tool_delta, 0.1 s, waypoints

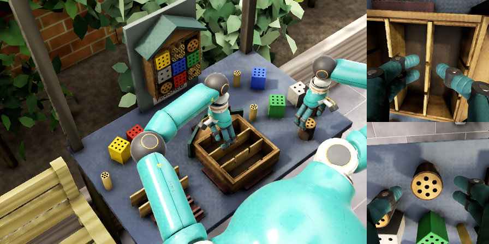R 376 1124 945, 0 100 -1, -80 0 -60, 71, tips 0 -45 146, 12 43 147, -12 43 147. L 70 1128 867, 7 99 -12, -60 14 79, 22, tips 0 20 145, 12 -19 147, -12 -19 146. Base. Camera 1222, -4 76 64, 100 5 0

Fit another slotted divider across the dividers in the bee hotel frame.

R500500499500499499501t500500499i500500500m500500500 L604510498500500500501t500501500i500500500m500500500 B500500500
